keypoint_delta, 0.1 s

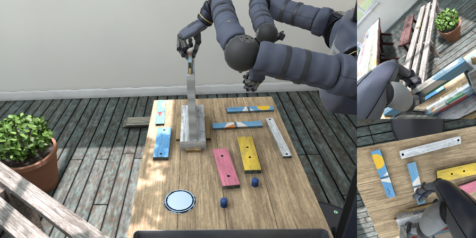R 232 565 1186, -51 60 62, 35 80 -48, 51, tips 15 15 124, 24 80 126, 6 80 126, -10 40 66, -21 40 59. L 17 441 1148, -1 100 1, 100 1 -6, 7, tips 15 -34 125, 24 -56 126, 6 -55 126, -10 -43 56, -22 -42 51. Base. Camera 779, -3 53 85, 100 5 0

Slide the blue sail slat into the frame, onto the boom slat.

R491517505533547497533531462t500497500i500501500m500502500r499500500l499500500 L500539501493499500506499499t502479492i498512495m500510495r500500500l500500500 B500500500
